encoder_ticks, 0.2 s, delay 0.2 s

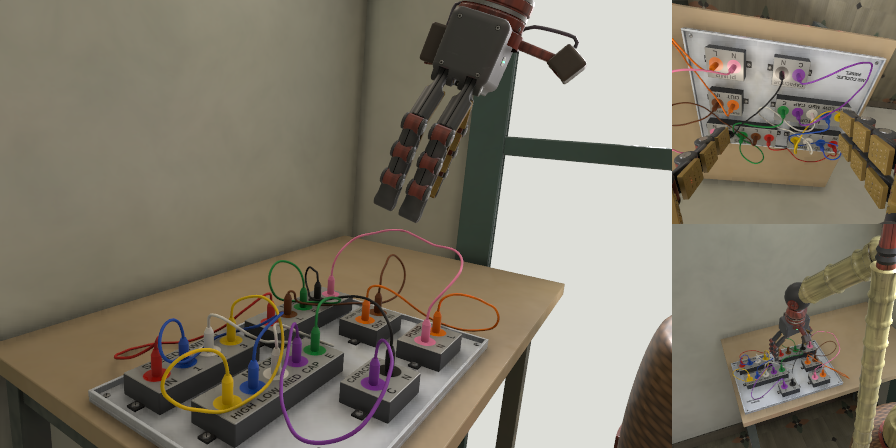R joints -46 -8 13 121 -13 39 36, 380 306 237, 29 9 -95, -32 95 0, 116. Torso joints 141. Camera 107 737 316, 65 -73 -22, -74 -67 6
1526,1953,2200,3426,1901,2492,2461,116,141

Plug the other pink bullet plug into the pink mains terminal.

1397,1930,2214,3431,1768,2530,2802,132,141
